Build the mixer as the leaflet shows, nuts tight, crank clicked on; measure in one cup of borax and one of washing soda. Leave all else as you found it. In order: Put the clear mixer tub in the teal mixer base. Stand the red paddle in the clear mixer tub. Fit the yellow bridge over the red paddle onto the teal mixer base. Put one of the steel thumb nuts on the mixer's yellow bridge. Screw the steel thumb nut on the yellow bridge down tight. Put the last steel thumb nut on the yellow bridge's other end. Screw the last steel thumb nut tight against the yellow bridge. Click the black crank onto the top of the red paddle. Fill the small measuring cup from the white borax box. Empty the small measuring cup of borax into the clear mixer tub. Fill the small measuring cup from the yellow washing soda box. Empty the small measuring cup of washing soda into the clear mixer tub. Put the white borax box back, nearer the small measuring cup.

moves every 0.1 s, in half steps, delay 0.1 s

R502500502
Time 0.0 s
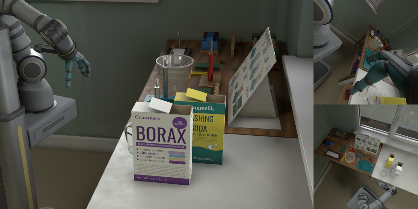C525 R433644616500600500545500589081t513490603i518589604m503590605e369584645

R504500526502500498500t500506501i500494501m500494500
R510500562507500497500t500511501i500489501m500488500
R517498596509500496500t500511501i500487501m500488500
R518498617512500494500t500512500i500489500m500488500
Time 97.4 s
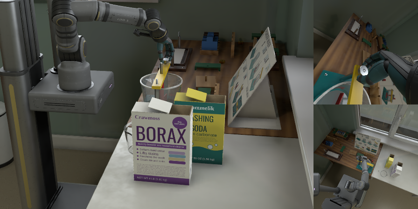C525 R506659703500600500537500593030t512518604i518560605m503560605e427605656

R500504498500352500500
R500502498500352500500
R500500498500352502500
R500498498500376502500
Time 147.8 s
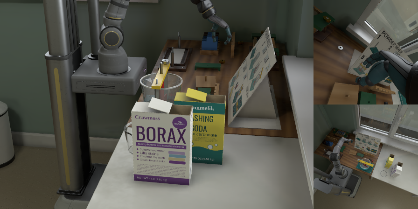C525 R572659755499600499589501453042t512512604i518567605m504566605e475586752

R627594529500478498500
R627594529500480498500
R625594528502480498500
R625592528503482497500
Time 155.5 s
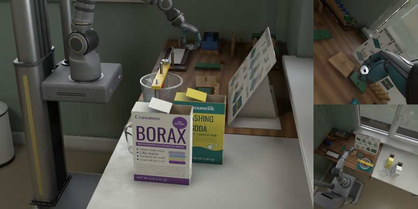C525 R533655731500600500600500497021t513522604i518556605m504556605e433582728

B498434500
B498430500
B497429500
B497430500
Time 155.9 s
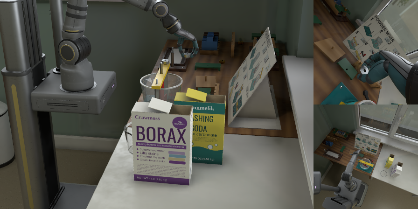C525 R527655701500600500600500497021t513522604i518556605m504556605e427582696

B498434500
B498440500
B498449500
B498460500
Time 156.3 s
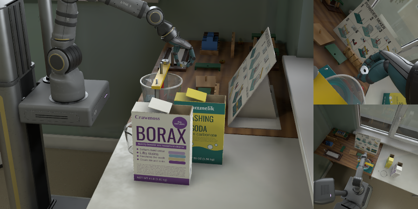C525 R523655679500600500600500497021t513522604i518556605m504556605e423582677

B499472500
B500485500
hold
hold
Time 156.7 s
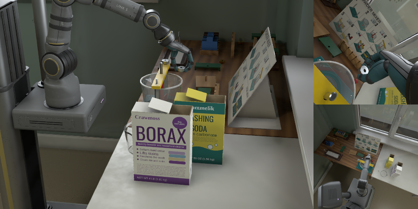C525 R521655669500600500600500497021t513522604i518556605m504556605e421582664

hold
hold
R495498493500498500500
R471492475500490500500
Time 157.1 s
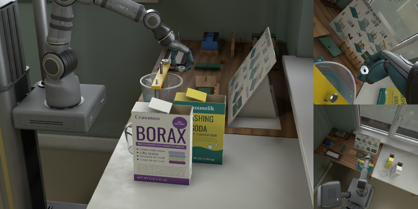C525 R521655670500600500600500497021t513522604i518556605m504556605e421582665

R442484450500480500500
R416476429500472500500
R405472421500468500500
R407470423502468500500
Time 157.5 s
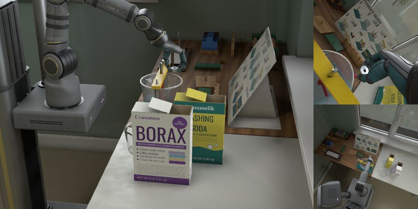C525 R510653661500600499600500509021t513522604i518556605m504556605e411581668

R416472429502470500500
R436478446502478500500
R459486466500484500500
R480494481
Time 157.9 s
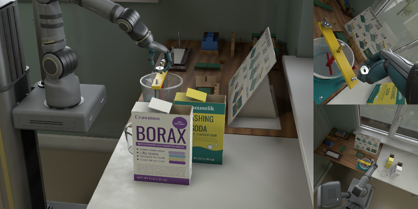C525 R499649652500600500598500522021t513522604i518556605m504556605e404581670

R492498492
hold
hold
hold
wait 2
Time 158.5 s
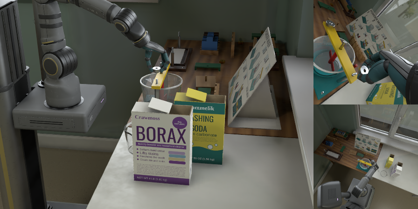C525 R498649651500600500597500524021t513522604i518556605m504556605e403581670

hold
R502500498
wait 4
R502504500
R504508501
R504512501
R504514501
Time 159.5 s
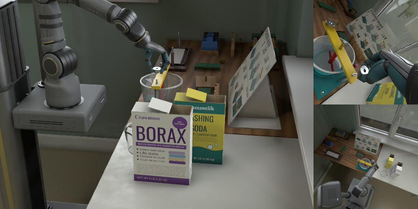C525 R498649651500600500597500524021t513522604i518556605m504556605e404581670

R502516500
R500516500
R500516498
R500516498
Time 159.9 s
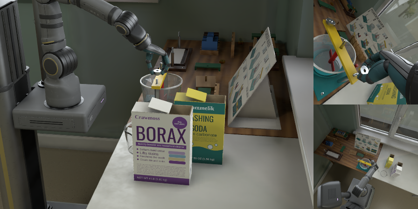C525 R498652651500600500597500524021t513522604i518556605m504556605e404581669

R500514498
R502514498
R502514498
R502516500
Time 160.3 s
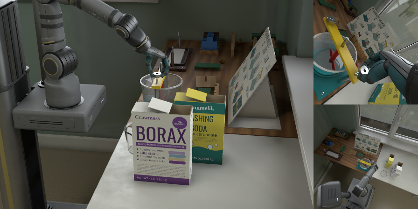C525 R498654651500600500597500524021t513522604i518556605m504556605e405581669

R500516500
R500516500
R500498498
hold
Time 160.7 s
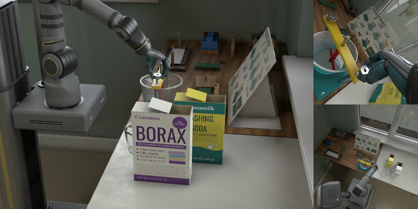C525 R498656651501600500597499524021t513522604i518556605m504556605e406581669

hold
hold
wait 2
R500496500
R500494500
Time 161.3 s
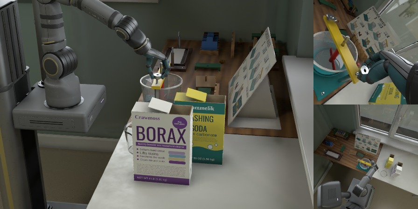C525 R498655651500600500597500524021t513522604i518556605m504556605e406581669

hold
hold
hold
hold
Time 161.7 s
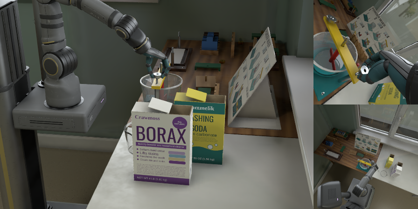C525 R498654651500600500597500524021t513522604i518556605m504556605e405581669

hold
R502498500
R502500500
R502504498
R502508498
R502512498
R502512498
R500514498
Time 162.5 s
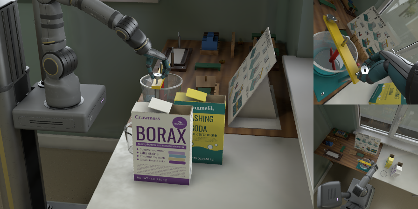C525 R499655651500600500597500524021t513522604i518556605m504556605e406581669

R500500498
hold
hold
hold
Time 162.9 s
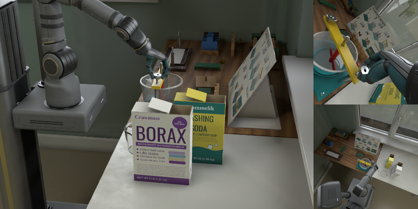C525 R499655651500600500597500524021t513522604i518556605m504556605e406581669

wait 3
R500498500
R498498500
R496500499
R496506499
R498510500
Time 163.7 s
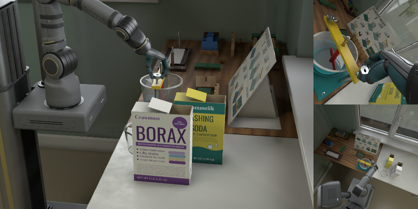C525 R498655651500600500597500524021t513522604i518556605m504556605e405581669

R500514500
R500514500
R500514498
R500514498
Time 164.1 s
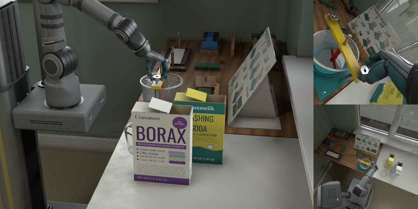C525 R498658651500600500597500524021t513522604i518556605m504556605e406581668

R500514498
hold
hold
hold
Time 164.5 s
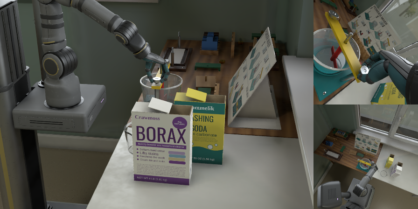C525 R498659651500600500597500524021t513522604i518556605m504556605e406581668

R502502500502508502500
R502502498502520502500
R502502498502550502500
R502502498500580500500
R502502500500604500500
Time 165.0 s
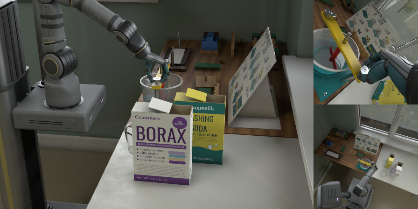C525 R498659651499600501599501511021t513522604i518556605m504556605e404581670

R504502501500614500500
R504500499500620498500e519524613
R504500499500626500500
R505502497498634500500t503518494m500491496
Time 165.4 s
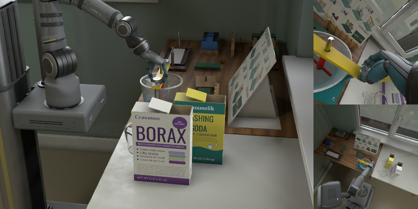C525 R498659651499600501592501461021t512522604i518556605m504556605e404583680

R505504497498638500500e581562631
R503504495498640500500
R503504497500640500500
R503504497500640500500
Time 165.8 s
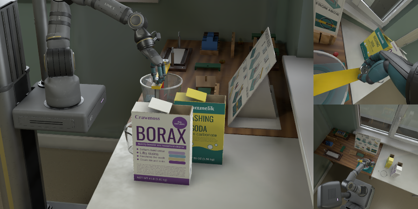C525 R499659651501600501536500407021t512522604i518555605m503556604e418594704

R501504496500640500500
R501504496500640502500
R501504496502638502500
R501502496502638500500
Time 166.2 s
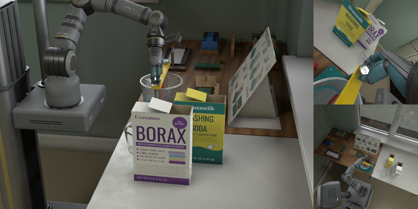C525 R499659651501600500464500407021t512522604i518555605m503556604e437605709

R501502496502638500500
R501502496500620500500
R500502498500582502500
hold
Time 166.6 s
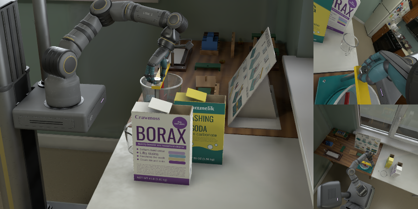C525 R498659650501600500416501446021t512522604i518555605m503556604e450612704

hold
hold
hold
R500502498502492500500t502515496i499492498m501493498
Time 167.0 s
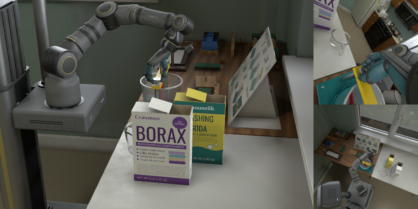C525 R498659650500600499407500462021t512522604i518555605m503556604e453614702

R500502500502478500500t501506499i500497500m500497500
R500502500500440500500t500499500i500501500m500501500
R502502500500400498500t500499500i500501500m500501500
R502502500500368500500t499498500i500502500m500502500e391446545
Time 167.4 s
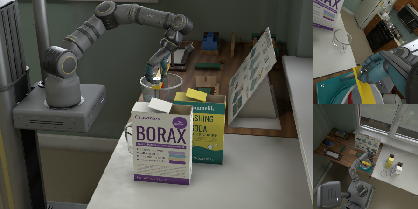C525 R498659650500600500411500453023t513521604i518556605m503557605e452613703

R500500500500352500500t499498500i500502500m500502500
R500498500500346500500
R500498500498346500500
R500500500498346500500t500499500
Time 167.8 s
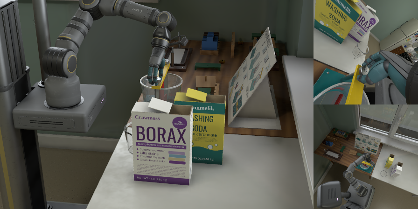C525 R499659651501600501464501407028t513519604i518559605m503559605e434604709

R500500502498346500500
R500502502498346500500
R500502502500348500500
R500506502500356500500i500501500m500501500
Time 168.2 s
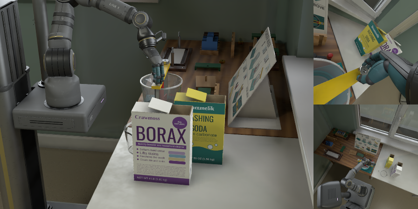C525 R498659651501600501553501415029t513518604i518559605m503560605e409587694

R500508500498366502500
R500508498498374500500
R501506496498378500500m501500500
R499504496498380500500
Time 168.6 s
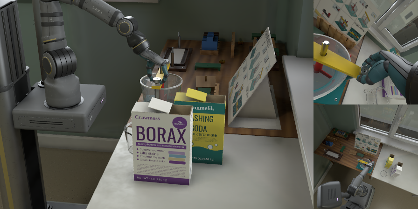C525 R498659652499600502596501472030t513518604i518560605m503560605e403582674

R499502494498372500500
R501498496498360498500
R503496497501352496500
R503496497501346496500
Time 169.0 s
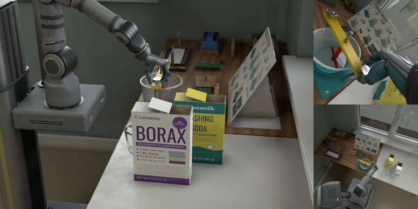C525 R497660651497600500592502539030t513518604i518560605m504560605e412581664

R503498497501346496500
R501500496500346498500
R499500496502346500500
R498500498502346500500
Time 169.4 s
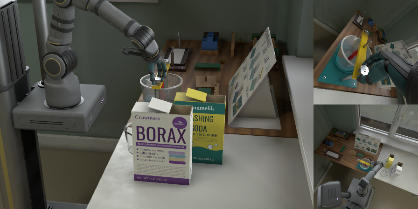C525 R498660651500600499534501594030t513518604i518560605m504560605e430585658

R498500498502346502500
R500500498502346500500
R500500498500348500500
R500500498500352500500
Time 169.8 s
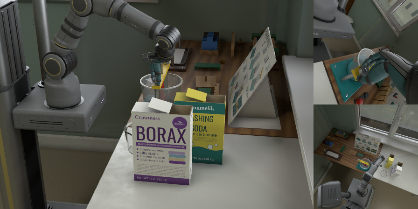C525 R498660651500600499454501589030t513518604i518560605m504560605e444592655

R500498498500390502500
R502498498500434502500
hold
hold
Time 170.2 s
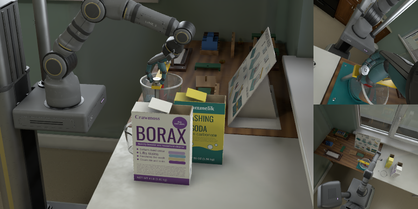C525 R498660650500600499413500550030t513518604i518560605m504560605e448595656

R500500500500498500500
hold
Rt500502500i500499500m500499500
R498498500502508500500t500505500i500496500m500496500
R498496498502522498500
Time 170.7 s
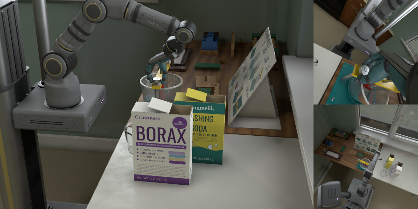C525 R498660651500600499412500548028t513519604i518560605m504560605e448595656

R497496497502558498500t500504500i500501500m500496500
R498496500500598498500i499498500m499500500
R498498500500630500500t502511497i499493498m500497499
R498498500502646500500t503518494i499488497m500495498
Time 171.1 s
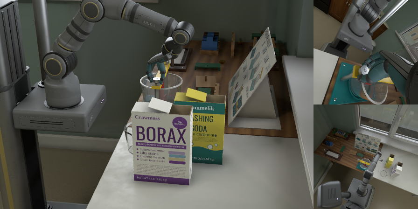C525 R498659651501600499431501573025t511521605i518558605m503558605e444592655

R498498500502652500500t504520494i500489497m500494498
R500498500502654500500t504520494i500488497m500494498
R500498502502656500500
R500498502500656500500i499487496
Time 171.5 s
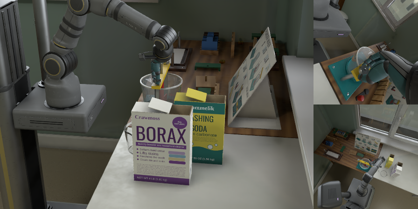C525 R498660651500600499504501600022t511523604i518557605m503556605e431585656

R500498502500656498500
R500498502500654498500
R500498500500652498500
R500498500500648498500
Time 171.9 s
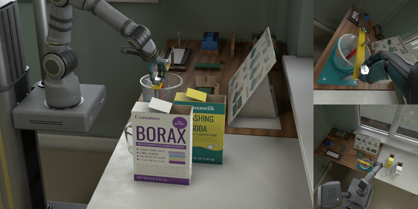C525 R498660651500600499576501565021t511522604i518557605m503556605e413581664

R502498500500640498500
R502498500500632498500
R502498500500624498500e475510581
R504496499498622498500
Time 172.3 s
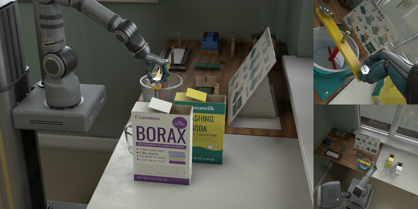C525 R498660651498600500600502496021t511523604i518557605m503557605e403582672

R504496499498622498500t505519493
R504498499498630500500
R505498497498638500500e565540619
R505498497496648499500
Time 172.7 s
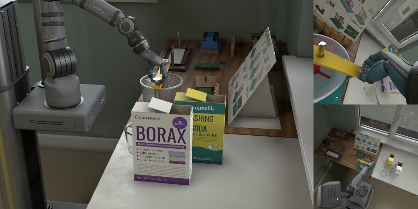C525 R498659651499600501577501436021t512523604i518557605m503557605e407585689

R503498497496652499500
R503498497498654502500
R503498495500654502500
R501500494500654502500
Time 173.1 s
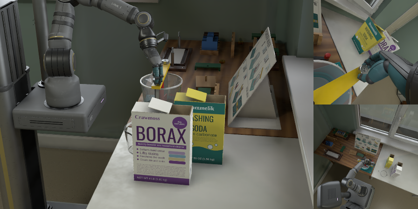C525 R498659651500600500507500400022t513522604i518557605m503556605e424595704

R501500494500654500500
R501500496500654500500
R499498496502652500500
R499498496502620502500
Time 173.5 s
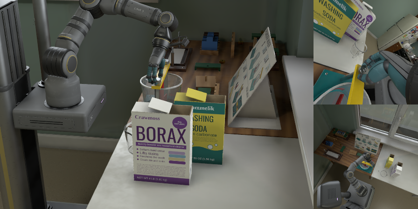C525 R498660651501600500432500427021t512522604i518556605m503555604e445607704

R499498496502576502500
hold
hold
hold
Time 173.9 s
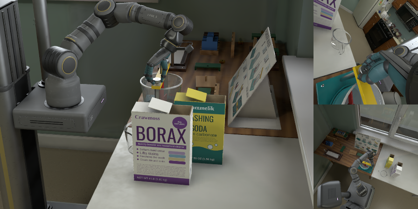C525 R498660651500600500408500462021t512522604i518556605m503555604e452611700

hold
R500500498
hold
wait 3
R499498496500490500500t502511498i499494499m500498500
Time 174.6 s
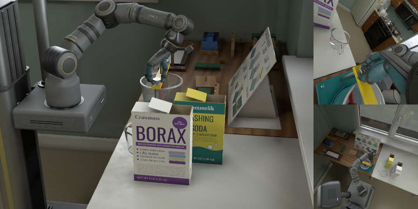C525 R498660651500600500407500462021t512522604i518557605m503556604e453611700

R499496496500476500500t499500500i500499500m500499500
R499496496500438500500t500499500i500501500m500501500
R500498498500398500500t500499500i500502500m500502500
R502498498500368500500t500499500i500502500m500503500
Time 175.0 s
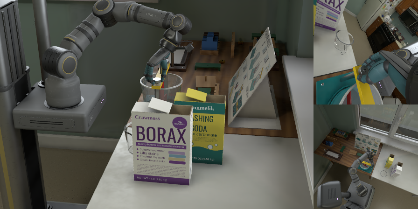C525 R498659650500600500419500441026t512520604i518558605m503557605e448609703

R502498500500352500500t500499500i500502500e373430524
R500498500500348502500
R500500502500346502500t500499499i500500499
R500500502500346502500i500499500
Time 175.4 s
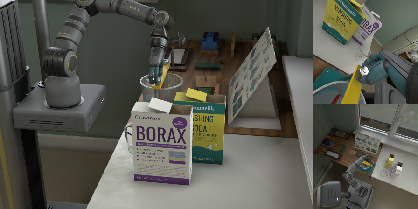C525 R498659651500600500485500401029t512518604i518560605m503559605e428598706

R500500502500346500500
R500502502500346500500i500501500m500501500
R500504502500348500500t500500501
R502506502500358500500i500501500
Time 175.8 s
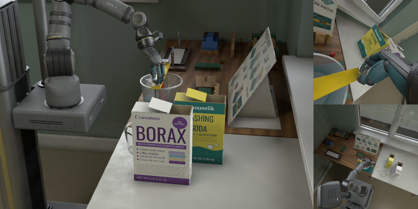C525 R498658651499600501562501422030t512518604i518560605m503560605e409586691

R500506500498368500500
R500506498498378498500
R499504496498382498500
R501502496498382500500m501501500
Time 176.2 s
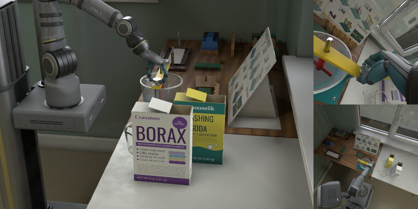C525 R498659652499600501598501479030t512518605i518560605m503560605e403582673

R501500496498374500500
R501500496498362498500
R503498497501352496500
R503496497501346496500
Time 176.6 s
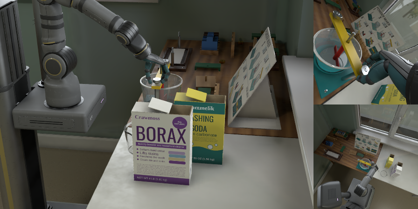C525 R497660651498600500593502537031t512518605i518560605m504561605e407581666

R503496497501346496500
R501498496500346498500
R499500496502346500500
R499500496502346500500
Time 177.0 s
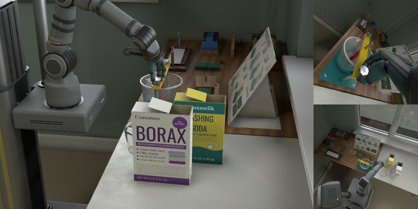C525 R498659651500600499536501593031t512518605i518560605m504561605e424583660

R498500498502346502500
R498500498502348500500
R500500498502348502500
R502500498500352500500
